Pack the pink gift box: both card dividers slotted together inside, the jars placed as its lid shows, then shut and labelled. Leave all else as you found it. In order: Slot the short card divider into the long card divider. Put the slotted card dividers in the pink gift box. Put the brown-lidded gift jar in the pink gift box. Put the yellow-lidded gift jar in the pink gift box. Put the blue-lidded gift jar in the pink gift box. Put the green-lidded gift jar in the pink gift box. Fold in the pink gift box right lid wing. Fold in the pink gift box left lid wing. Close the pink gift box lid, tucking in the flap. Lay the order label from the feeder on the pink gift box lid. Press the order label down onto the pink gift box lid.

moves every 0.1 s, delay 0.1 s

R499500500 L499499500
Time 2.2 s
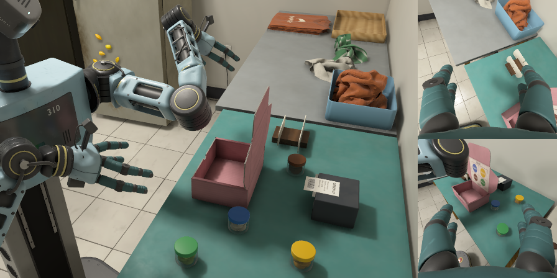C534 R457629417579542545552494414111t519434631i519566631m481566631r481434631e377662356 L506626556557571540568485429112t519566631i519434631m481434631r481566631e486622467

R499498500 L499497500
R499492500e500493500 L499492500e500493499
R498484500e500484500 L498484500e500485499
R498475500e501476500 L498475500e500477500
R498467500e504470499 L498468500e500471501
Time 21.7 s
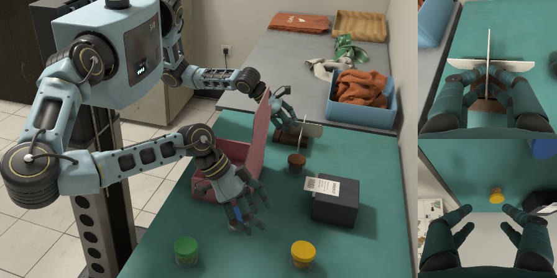C534 R524655406561577480532500595049t519467631i519532631m481532631r481468631e422609384 L569679539570570488475508404000t519507631i519492631m481493631r481507631e467651588

L498492500t500511500i500490500m500489500r500510500
L497485501t500514500i500487500m500486500r500514500e504497504
L496473501500501500500t500510500m500489500r500511500
L496463502501503501500
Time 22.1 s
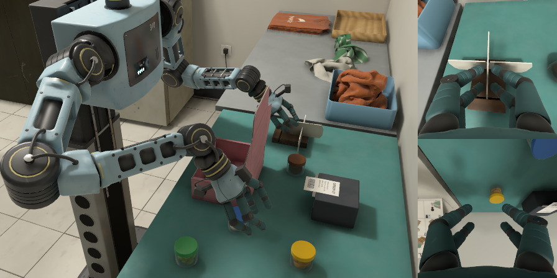C534 R524655406561577480532500595049t519467631i519532631m481532631r481468631e422609384 L569677539570570488475508404016t519517631i519484631m481484631r481516631e467651588

L499460503506511505500
L503464504511520510500
L508475506514529514500
L511486507515534515500
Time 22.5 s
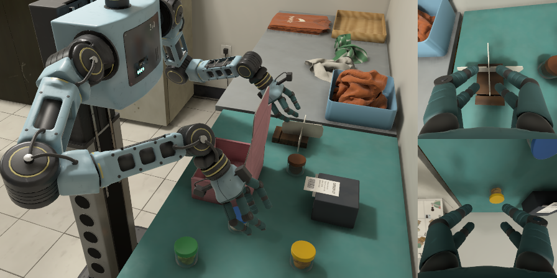C534 R524655406561577480532500595049t519467631i519532631m481532631r481468631e422609384 L569664540565575484463513408027t519522631i519478631m481478631r481522631e477646594

L513494508514538515500
L514497508512540514500
L514499507509542513500
L514499507506542512500
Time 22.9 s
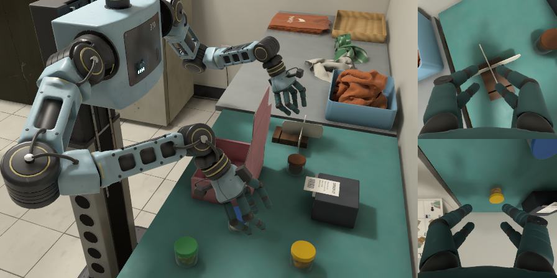C534 R524655406561577480532500595049t519467631i519532631m481532631r481468631e422609384 L572663541546586476432517429028t519522631i519478631m481478631r481522631e488640598

L514499507503543511500
L514499506501543510500
L514499506498544509500
L514500506495543507500
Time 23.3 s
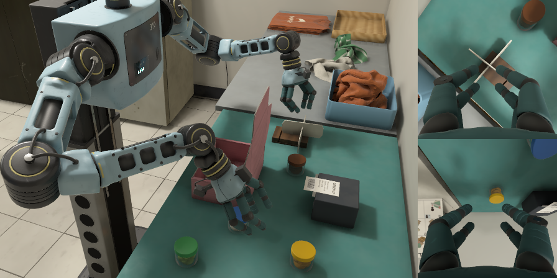C534 R524655406561577480532500595049t519467631i519532631m481532631r481468631e422609384 L576663543517592464404508474028t519522631i519478631m481478631r481522631e503632597

L513502506492542506500
L512506505491540505500
L509514504492531503500
L506521503493522502500
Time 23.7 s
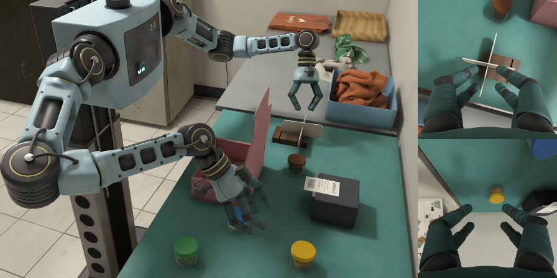C534 R524655406561577480532500595049t519467631i519532631m481532631r481468631e422609384 L580664545495590456401500513028t519522631i519478631m481478631r481522631e511627592

L503519502
L500511501498506500500
L499504501
hold
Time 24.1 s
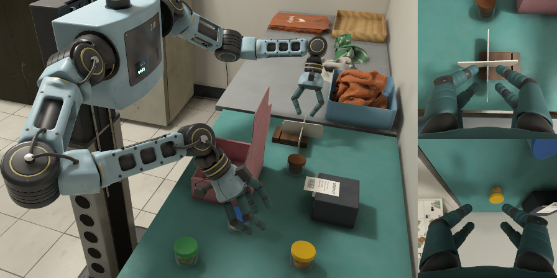C534 R524655406561577480532500595049t519467631i519532631m481532631r481468631e422609384 L581670545484586452405500532028t519522631i519478631m481478631r481522631e515625586

hold
hold
L499509500t500496500i500504500m500505500r500496500
L499518501
L499525501i500504500r500496500
